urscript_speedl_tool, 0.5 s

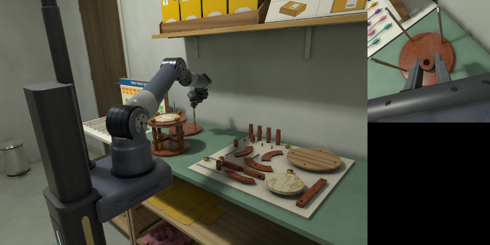R 37 388 1570, -26 71 66, 93 0 37, 23. Base. Camera 583, -2 31 95, 100 7 0

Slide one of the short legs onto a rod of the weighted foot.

speedl(in_tool([-0.047, -0.001, 0.047, 0.00, 0.00, 0.00]), a=5)
rq_move(255)
set_base([0.000, 0.000, 0.000])
